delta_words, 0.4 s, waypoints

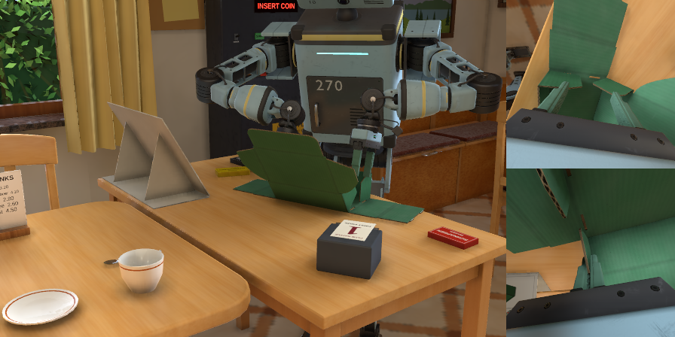R 65 473 1654, -26 89 -38, 82 0 -57, 2. L 308 438 1581, -16 96 -21, -55 -27 -79, 77. Base. Camera 541, 0 26 97, 100 1 0

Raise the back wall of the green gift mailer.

R right 11 down 3 away 16 tipnear 16 tipleft 12 close 2 L right 1 down 5 away 1 tipaway 0 open 1
